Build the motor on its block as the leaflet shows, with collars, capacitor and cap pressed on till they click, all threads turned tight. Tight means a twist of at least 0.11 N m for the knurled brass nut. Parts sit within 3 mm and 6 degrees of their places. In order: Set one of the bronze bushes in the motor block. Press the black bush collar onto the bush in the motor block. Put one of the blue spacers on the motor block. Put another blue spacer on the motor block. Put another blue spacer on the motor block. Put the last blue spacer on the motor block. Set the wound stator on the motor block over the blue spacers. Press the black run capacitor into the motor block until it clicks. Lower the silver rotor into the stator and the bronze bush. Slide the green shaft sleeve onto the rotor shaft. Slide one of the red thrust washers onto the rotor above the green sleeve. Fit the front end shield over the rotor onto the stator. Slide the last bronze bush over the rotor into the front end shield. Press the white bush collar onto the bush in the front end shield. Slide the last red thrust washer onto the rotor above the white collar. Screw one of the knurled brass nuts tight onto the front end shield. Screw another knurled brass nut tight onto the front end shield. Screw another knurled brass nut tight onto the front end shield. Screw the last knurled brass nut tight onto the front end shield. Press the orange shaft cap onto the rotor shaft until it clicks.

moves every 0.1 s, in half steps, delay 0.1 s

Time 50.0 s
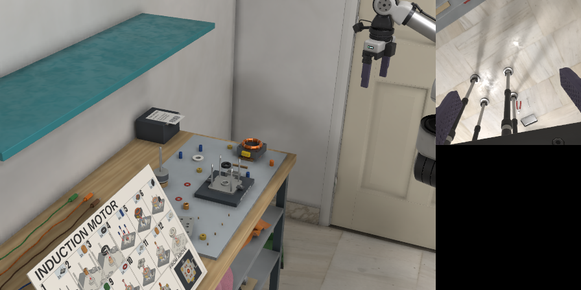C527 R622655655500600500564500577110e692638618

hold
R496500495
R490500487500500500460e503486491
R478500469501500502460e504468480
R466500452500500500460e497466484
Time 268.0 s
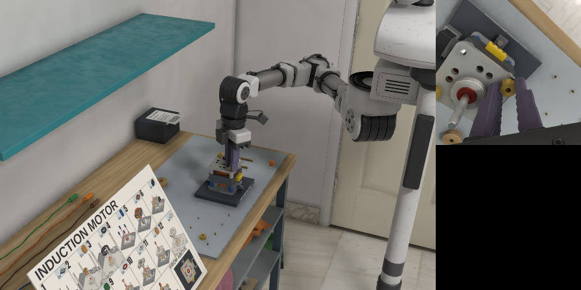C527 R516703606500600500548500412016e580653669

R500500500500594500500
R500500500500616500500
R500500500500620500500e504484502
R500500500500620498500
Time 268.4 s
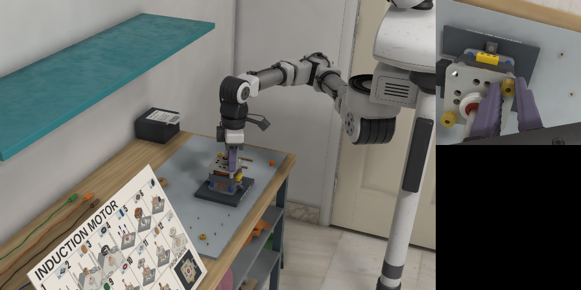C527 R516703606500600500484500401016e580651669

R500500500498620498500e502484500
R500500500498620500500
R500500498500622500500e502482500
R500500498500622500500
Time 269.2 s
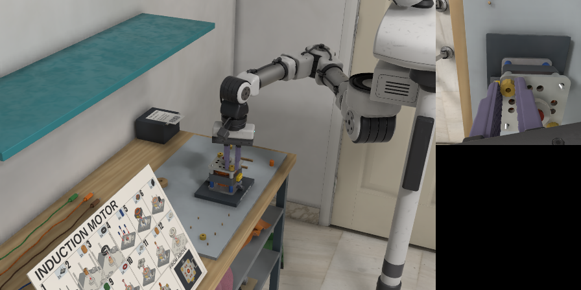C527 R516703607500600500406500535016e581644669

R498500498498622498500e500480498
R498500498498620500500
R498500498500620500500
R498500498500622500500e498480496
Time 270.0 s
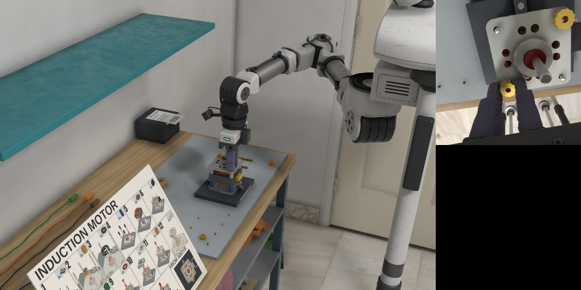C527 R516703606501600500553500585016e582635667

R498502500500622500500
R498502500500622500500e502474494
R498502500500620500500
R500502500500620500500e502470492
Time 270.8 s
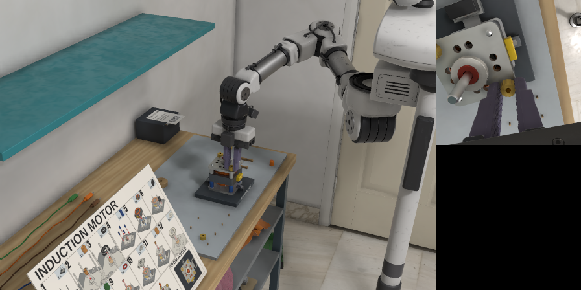C527 R516703606500600500587500450016e582626665

R500502500500500500500
hold
hold
hold
R500498500500450500500e500508502
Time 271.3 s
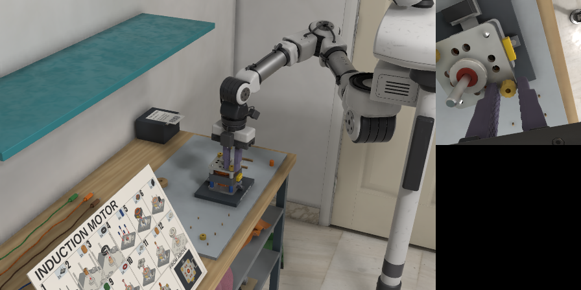C527 R516703606500600500587500450021e582626665

R500498500500402500500
R500500500500380500500e498528508
R500500500500380500500
R500500500500380500500e496528506
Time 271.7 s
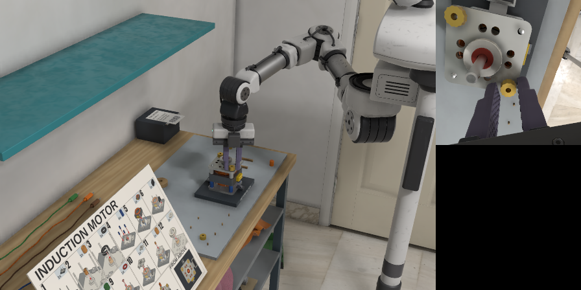C527 R516703606500600500593500536021e582631667

R500500500500380502500
R500500500500378502500e500522504
R500500500502378500500
R500500500502378500500e496520504
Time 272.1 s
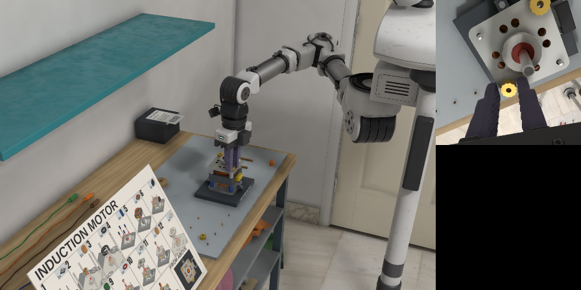C527 R516703606500600500541500591021e581637668

R500500500500380502500
R500500500500380502500e502520504
R500500500500380500500
R500500500502378500500e494516500
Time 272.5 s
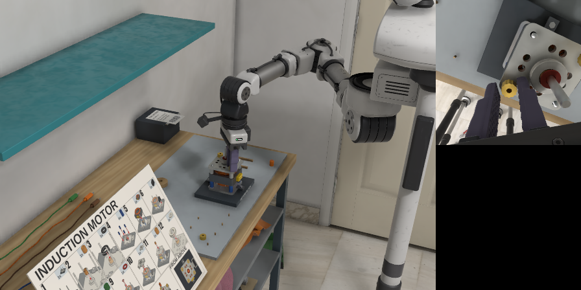C527 R516703606500600500455500589021e581642669

R500502500502378500500
R500500500500380502500e498516500
R500500500500380502500
R500500500500380500500e500512502
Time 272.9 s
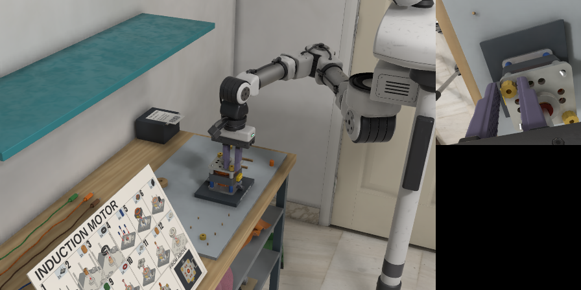C527 R516703606500600500401500511021e581646669

R500500500502378500500
R500500500502378502500e498512500
R500500500500380502500
R500500500500380500500e500514502
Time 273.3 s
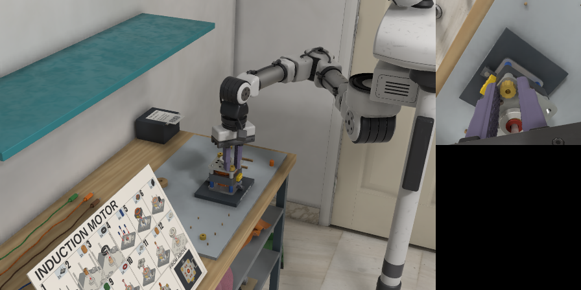C527 R516703606500600500421500438021e581649669

R500500500500380500500
R500500500502378500500e496514500
R500500500500378502500e498508498
R498500500500380502500
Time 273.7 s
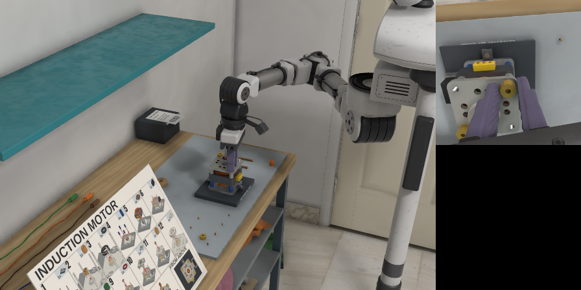C527 R516703606500600500499500400021e580651669

R498500502500388502488
R500500502500428500500
hold
R500500500502496500500
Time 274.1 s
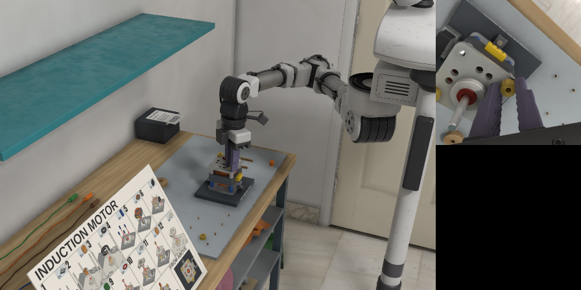C527 R516703606500600499550499413016e580654669

R500500500502508500500
R500500500500550500500e504488502
R500500500500594500500
R500500500500616498500e502486502
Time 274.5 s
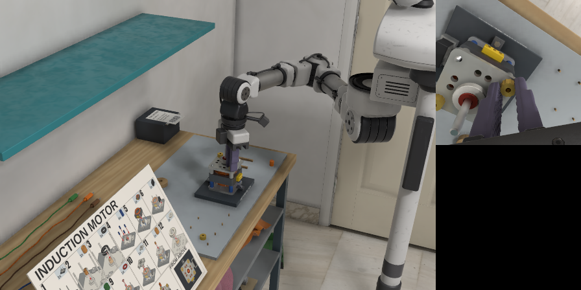C527 R516703606500600500517500402016e580652669

R500500500498620498500
R500500500498620500500e504486500
R500500500500620500500
R500500500500620500500e502484500
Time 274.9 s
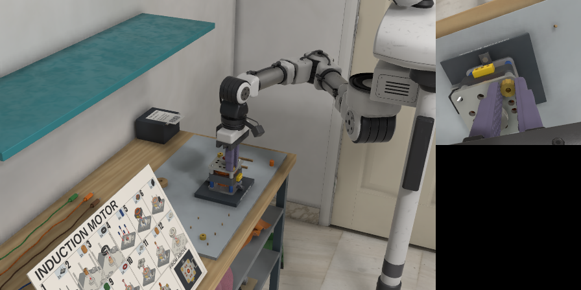C527 R516703607500600500435500424016e581649669

R500500500498620498500
R500500498498622498500e502484500
R500500498500622500500
R500500498500620500500e500482498
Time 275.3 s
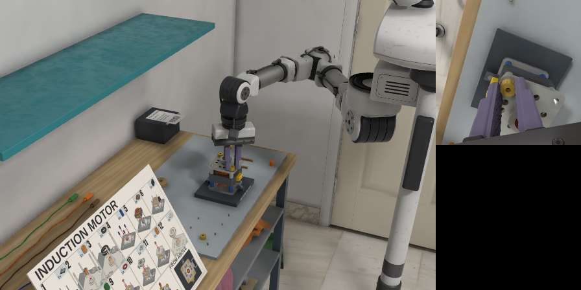C527 R516703607500600500400500502016e581646669

R500500498500620500500
R498500498498620500500e498482496
R498500498498620500500
R498500498498622500500e502480498
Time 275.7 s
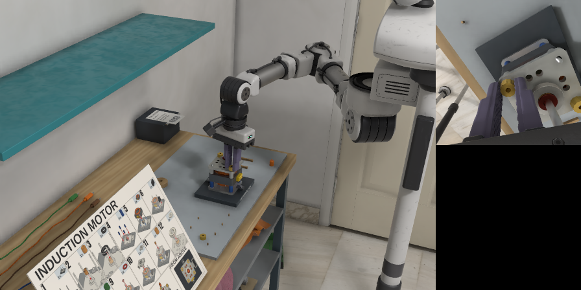C527 R516703607500600501438500578016e581643669

R498500498498622500500
R498500500498620500500e502478496
R498500500498620500500
R498500500498622500500e502480496
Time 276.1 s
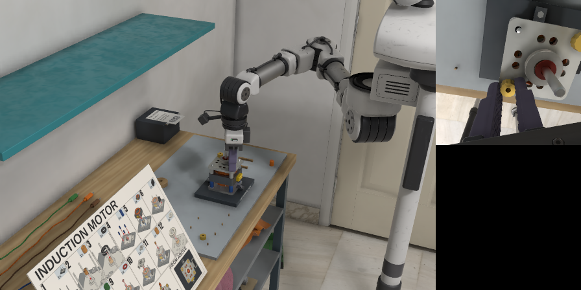C527 R516703606500600500521500598016e581638668

R498500500498622500500
R498500500500620500500e500474494
R498500500500620500500
R498500500500620500500e502472494
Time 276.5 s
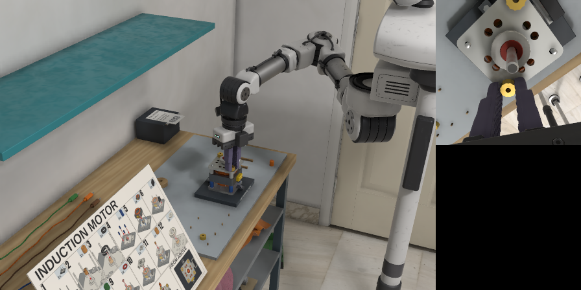C527 R516703606500600500594500535016e582633667

R498500500500622500500
R500502500500622500500e500470492
R500502500500612500510
R500502500500570500504
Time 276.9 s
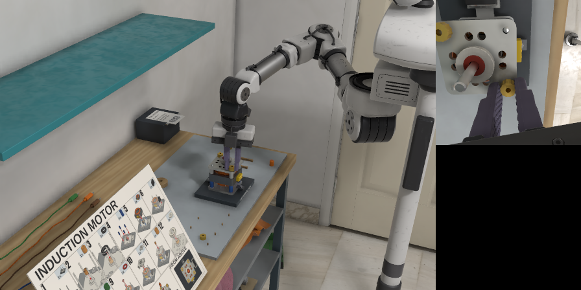C527 R516703606500600500592500462016e582627666

R500502500498528500500
hold
hold
hold
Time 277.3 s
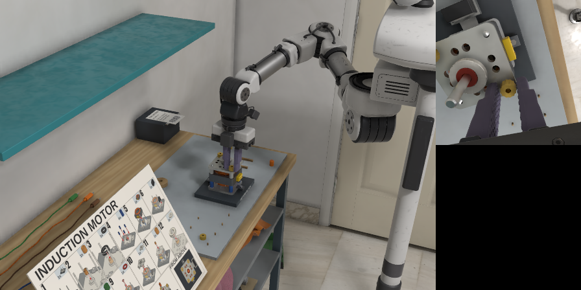C527 R516704606500600500587500450020e582627666

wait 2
R500498500502450500500e496506500
R500498500502400500500
R500500500500380500500e498526506
R500502500500380500500
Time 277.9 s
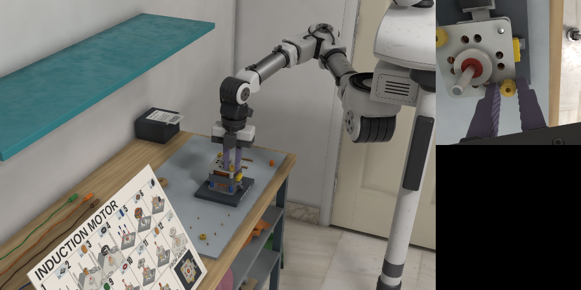C527 R516703606500600500600500494020e582631666

R500500500500380500500e498524506
R500500500500380500500
R500500500500378502500e500522504
R500500500500378502500
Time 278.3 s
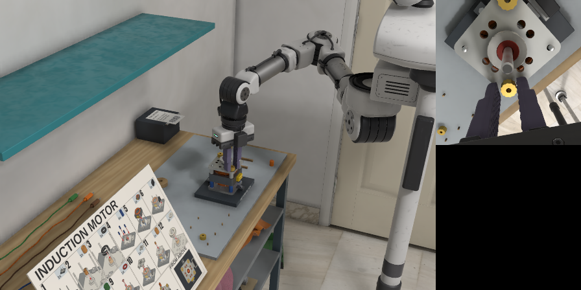C527 R516703606500600500568500573020e581636668

R500500500500380500500e498520504
R500500500502380500500
R500500500502378502500e498518502
R500500500500378500500
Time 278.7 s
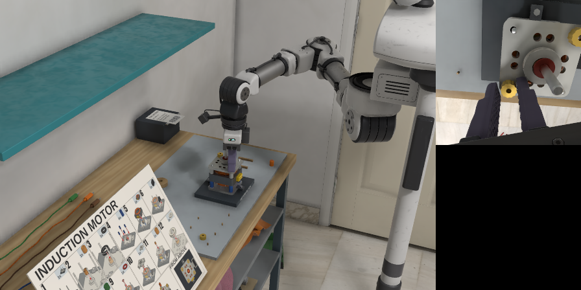C527 R516703606500600500486500599020e581641669

R500500500500380500500e498518502
R500500500500380500500
R500500500502380502500e500514502
R500500500500380502500
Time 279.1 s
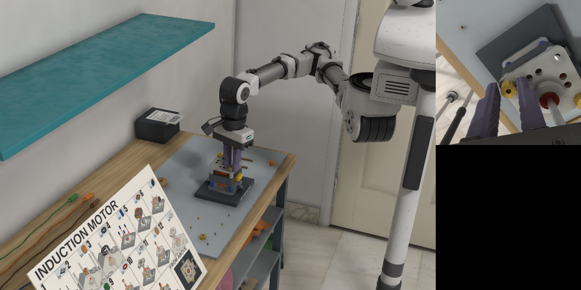C527 R516703606500600500414500552020e581645669

R500500500500378500500e500514502
R500500500502378500500
R500500500502380502500e498510500
R500500500500380502500
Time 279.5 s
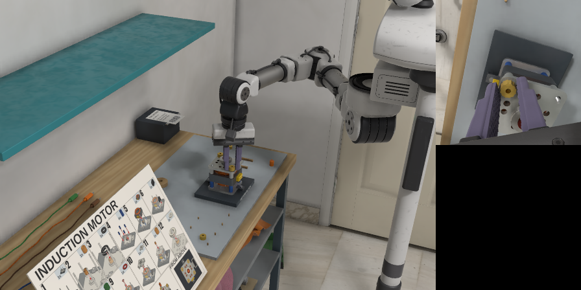C527 R516703606500600500406500466020e580648669

R500500500500378500500
R500500500500378500500e498512500
R500500500500380500500
R500500500502380502500e502510502
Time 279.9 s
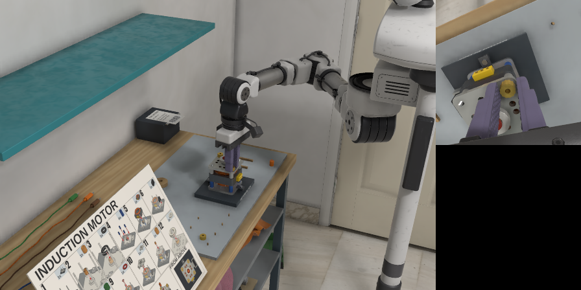C527 R516703606500600500467500406020e580651669

R500500500500380502500
R498500502500386500489e498510500
R498500502500428500500
hold
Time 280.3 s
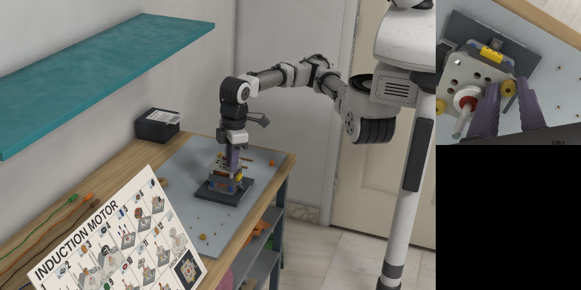C527 R516703606500600500547500412020e580653669

R502502500500496500500
hold
hold
R500500500500508500500
